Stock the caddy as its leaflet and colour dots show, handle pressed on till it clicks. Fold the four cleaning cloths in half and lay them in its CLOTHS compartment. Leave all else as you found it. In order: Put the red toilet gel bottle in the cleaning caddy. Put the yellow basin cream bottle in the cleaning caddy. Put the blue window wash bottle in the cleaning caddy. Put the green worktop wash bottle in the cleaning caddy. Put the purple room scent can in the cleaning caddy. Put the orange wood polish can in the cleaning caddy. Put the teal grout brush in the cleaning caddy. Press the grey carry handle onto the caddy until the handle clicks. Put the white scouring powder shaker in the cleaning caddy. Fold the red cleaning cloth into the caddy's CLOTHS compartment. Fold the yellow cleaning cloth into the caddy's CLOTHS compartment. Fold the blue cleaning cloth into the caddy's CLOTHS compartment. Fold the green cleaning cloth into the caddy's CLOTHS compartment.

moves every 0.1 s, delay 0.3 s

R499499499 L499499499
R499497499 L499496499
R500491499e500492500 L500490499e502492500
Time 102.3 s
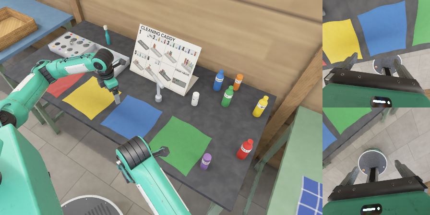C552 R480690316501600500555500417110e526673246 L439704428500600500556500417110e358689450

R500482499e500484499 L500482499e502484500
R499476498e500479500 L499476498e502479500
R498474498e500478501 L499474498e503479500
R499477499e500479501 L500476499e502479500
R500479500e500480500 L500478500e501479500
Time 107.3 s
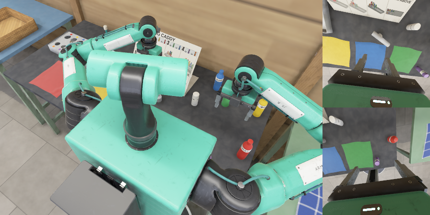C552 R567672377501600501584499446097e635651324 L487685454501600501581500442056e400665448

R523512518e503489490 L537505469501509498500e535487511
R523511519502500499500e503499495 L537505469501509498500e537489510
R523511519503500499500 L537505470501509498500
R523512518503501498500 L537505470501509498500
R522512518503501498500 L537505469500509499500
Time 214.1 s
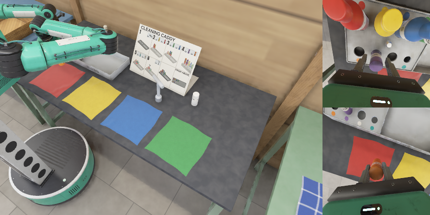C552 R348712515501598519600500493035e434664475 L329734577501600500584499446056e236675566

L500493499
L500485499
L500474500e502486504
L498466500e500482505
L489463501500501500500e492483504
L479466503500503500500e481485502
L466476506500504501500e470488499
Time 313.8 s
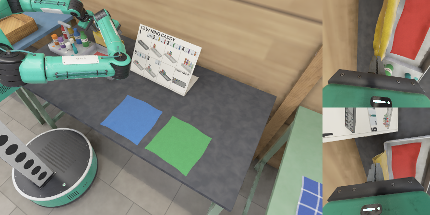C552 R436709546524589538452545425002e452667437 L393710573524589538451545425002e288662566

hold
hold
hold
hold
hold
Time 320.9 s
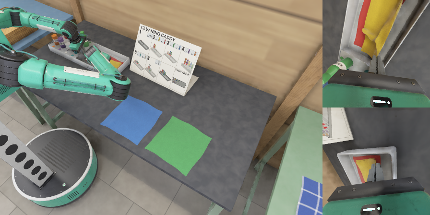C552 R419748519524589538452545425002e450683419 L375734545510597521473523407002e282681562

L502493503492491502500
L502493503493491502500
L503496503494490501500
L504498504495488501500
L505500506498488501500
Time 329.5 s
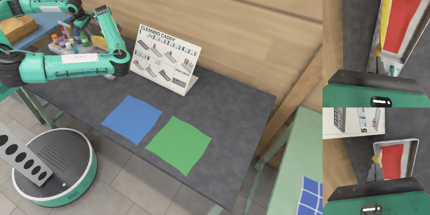C552 R432709540512597523453526415002e451664439 L387709565513597522454525415002e288666565

R498521498502499499500 L497520498502500499500e499512497
R495520494502500499500 L496520495e497510498
R493517490503501499500 L493518491503500499500e495512498
R491515487503501499500 L492514488503501498500e493511499
R490514485503501498500 L491514486503501498500
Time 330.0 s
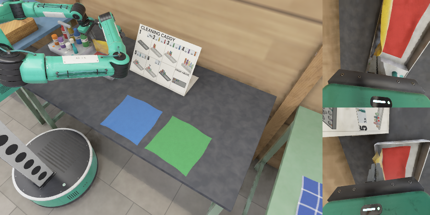C552 R433721543513596525455528415002e450669440 L388721567513596524455527415002e288671564

R490514485503501498500 L491514486503501498500
R490514485503501499500 L491514486503502498500
R490514485503501499500 L491514487503501499500
R490514485503501498500 L491513487503501499500
R490514485502501498500 L491514487503501498500
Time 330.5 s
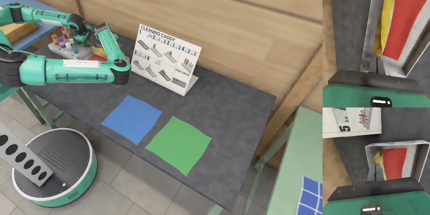C552 R429730537516594530454534418002e451674433 L384730561516594529455533417002e284676564

R490514485502501499500 L491514486503501498500
R490514485503501498500 L491514487503501498500
R490514485503501498500 L491514487503501498500
R490513485503501498500 L491514486503501498500
R491513486503501499500 L492512488502501499500
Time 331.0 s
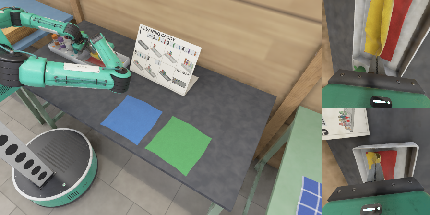C552 R424738529519592534454539420002e451679426 L380738554520592534455539420002e280682563

R492511488503500499500 L492511489502501499500
R494508491502500499500 L494508492502501499500
R495504495501501499500 L496505495
R497502498 L498502497
hold
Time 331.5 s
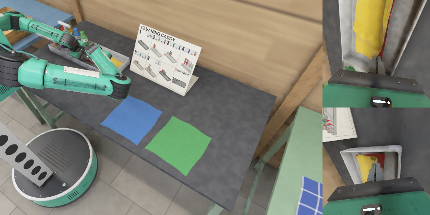C552 R419746521523589539454545423002e450683420 L376746547523590538454544423002e277687561

hold
L499499500
hold
hold
R499499499500500500519 L499499500500500499519
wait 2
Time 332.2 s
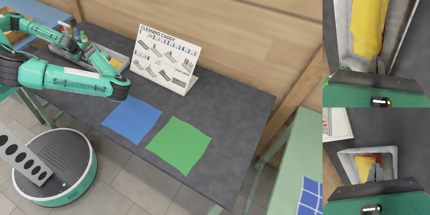C552 R418748520524589539453546424002e450684419 L375748546523589538454545423002e277688561

hold
hold
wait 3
R498495498 L497495497
R496490495 L496491495e501494503
R494484492 L494484492
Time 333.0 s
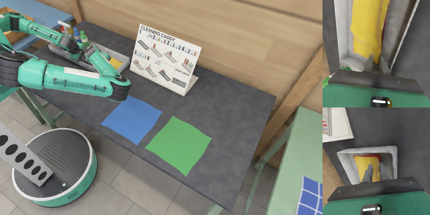C552 R418748520523589539453546424021e450684419 L375748546524589538455545423021e277688561

R493479489 L493479489500500501500
R494474487498500501500 L494474489498501502500
R495473486496501502500e506484498 L496473488496501502500
R496472487495501503500 L497473489495501503500
R497474487494501503500 L498473489495501503500
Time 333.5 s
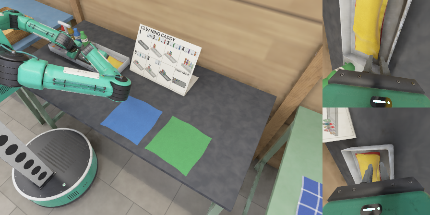C552 R416740516523589539453545424021e451682417 L373740542523589538454545423021e277685562

R498477486493501504500 L499477487494501504500
R498480484492501504500 L500481485493501505500
R499485481492501504500 L500485482492500505500
R500490479492500505500 L500490480491500505500
R501492478491500506500 L501492479491500505500
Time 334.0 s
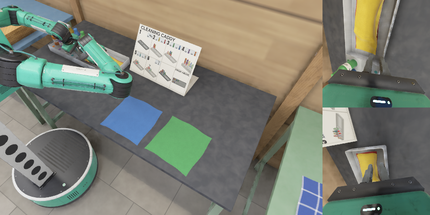C552 R415726508518594529449534421021e454674415 L372726536518594528449533420021e279680564

R501492479491500505500 L500492478492500505500
R500492479492500505500 L500492478492500505500
R500492479492500505500 L500493479492500505500
R500493480492500504500 L500493481492500504500
R500494483493500504500 L500494483493500504500
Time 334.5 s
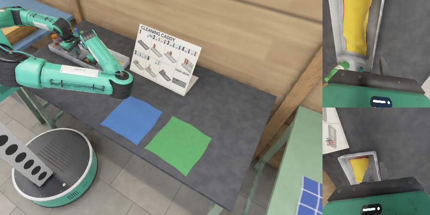C552 R415721497508599514447516417021e456669410 L372721524508599513447515417021e286679562

R500495488494500503500 L500495487495500503500
R499496492496500502500 L500496492497500502500
R499498496 L499498497
hold
L498499499
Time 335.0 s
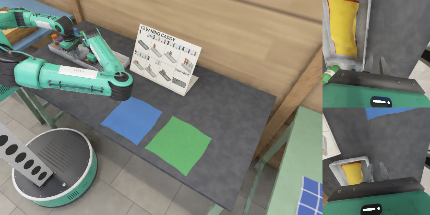C552 R416719488501600501446502416021e456666405 L373718515501600501446501416021e292680559

hold
hold
B500495500
B500486500
B500475500
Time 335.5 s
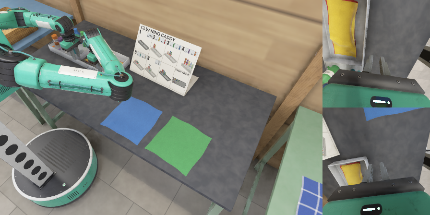C552 R416718488500600501446501416021e456665404 L373718515500600500446500416021e292681559

B500466499
B500457499
B500450499
B500444499
R499499499 B501439499
